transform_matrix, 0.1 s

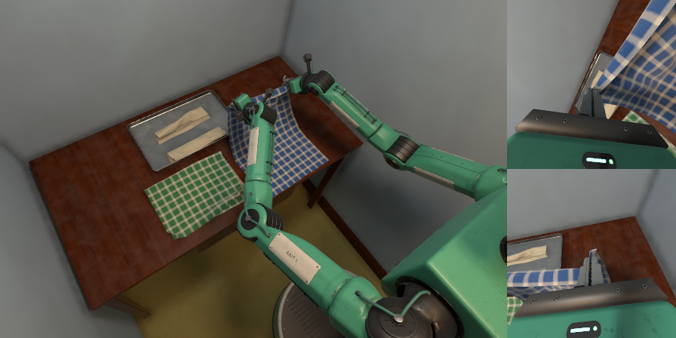R 894 -209 1057, 77 0 -64, -1 -100 -1, 3. L 893 51 1065, 81 -2 -58, -57 -25 -78, 2. Base. Camera 248 516 1996, 36 -34 -87, -57 -82 9
right matrix: 0.636 -0.010 0.771 0.894 -0.011 -1.000 -0.004 -0.209 0.771 -0.006 -0.636 1.057; gripper: 0.003
left matrix: 0.132 -0.570 0.811 0.893 -0.969 -0.247 -0.016 0.051 0.209 -0.784 -0.585 1.065; gripper: 0.002
base: 0.000 0.000 0.000

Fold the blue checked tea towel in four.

right matrix: 0.636 -0.009 0.771 0.894 -0.010 -1.000 -0.003 -0.208 0.771 -0.006 -0.636 1.057; gripper: 0.000
left matrix: 0.133 -0.570 0.811 0.894 -0.969 -0.247 -0.016 0.051 0.209 -0.783 -0.585 1.065; gripper: 0.000
